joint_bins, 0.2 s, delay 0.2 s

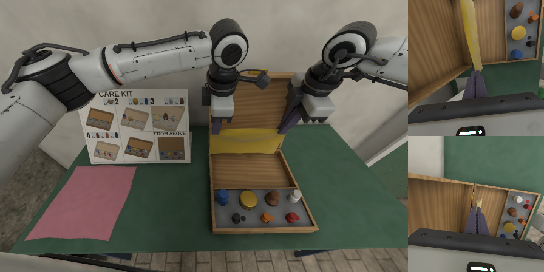R joints 100 41 -91 96 -90 87 -45, 531 -191 206, 19 3 -98, -97 -16 -19, 2. L joints 94 14 -83 89 83 -98 -7, 497 24 208, 19 4 -98, -97 -15 -19, 2. Torso joints 367. Base. Head 8 46. Camera 150 12 537, 69 10 -72, 14 -99 0

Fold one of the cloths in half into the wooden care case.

128 129 128 127 128 128 126 1 128 126 128 126 127 128 128 0 128 128 128 128 128 128
